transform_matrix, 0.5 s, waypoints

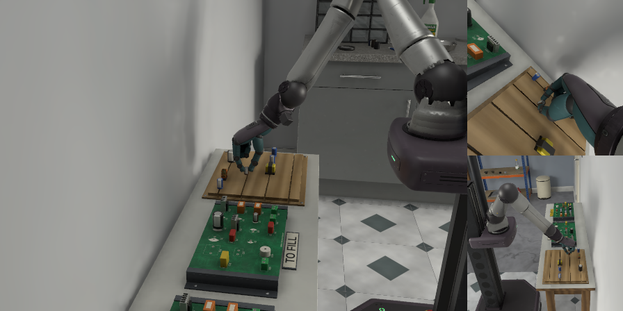R 513 -65 42, 3 1 -100, 98 22 3, 1, tips 15 35 124, 17 57 125, 6 44 69, -10 41 61, -21 40 55. Base. Camera 347 1111 586, 15 -91 -39, -99 -17 -1
matrix: -0.218 0.975 0.034 0.513 0.976 0.218 0.009 -0.065 0.002 0.035 -0.999 0.042; gripper: 0.001; thumb: 0.015 0.035 0.124; index: 0.017 0.057 0.125; middle: 0.006 0.044 0.069; ring: -0.010 0.041 0.061; little: -0.021 0.040 0.055
base: 0.000 0.000 0.000

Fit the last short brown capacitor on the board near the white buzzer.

matrix: -0.218 0.975 0.033 0.492 0.976 0.218 0.008 0.055 0.001 0.034 -0.999 0.069; gripper: 0.000; thumb: 0.017 0.049 0.119; index: 0.019 0.044 0.120; middle: 0.007 0.044 0.063; ring: -0.010 0.042 0.057; little: -0.021 0.042 0.052
